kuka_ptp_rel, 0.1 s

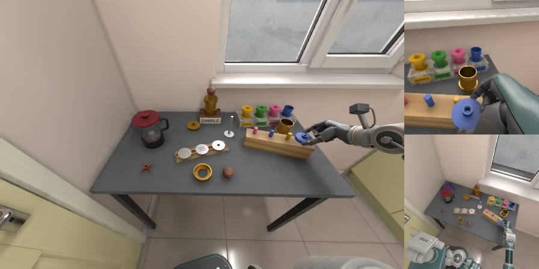R joints 95 117 -92 113 -92 44 -129, 401 -501 141, 39 43 -81, 74 -68 -1, 34, tips 15 13 124, 15 80 126, 7 44 70, -10 41 63, -21 39 57. Torso joints 611. Base. Head -13 44. Camera 130 -24 517, 70 -16 -70, -22 -97 0

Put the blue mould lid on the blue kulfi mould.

PTP_REL {A1 1.64, A2 -3.58, A3 -1.25, A4 -3.31, A5 -3.29, A6 0.76, A7 3.72}
GRIP(19.6)
SET_torso({t1 4.3})
